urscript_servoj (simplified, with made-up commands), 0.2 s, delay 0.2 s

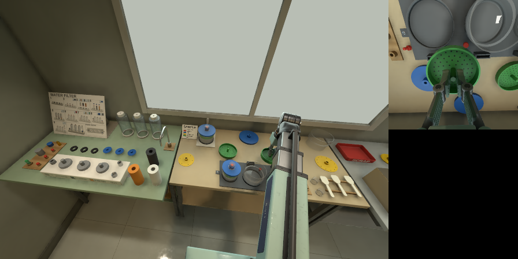R joints 17 97 69 69 0 -96 -17, 619 -174 139, 1 -1 -100, 0 100 -1, 11. Torso joints 605. Base. Camera 38 181 801, 73 9 -67, 13 -99 0
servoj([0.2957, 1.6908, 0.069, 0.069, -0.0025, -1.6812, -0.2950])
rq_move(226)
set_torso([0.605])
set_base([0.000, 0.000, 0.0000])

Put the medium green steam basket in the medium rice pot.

servoj([0.1989, 1.7317, 0.026, 0.026, 0.0002, -1.7263, -0.1977])
rq_move(239)
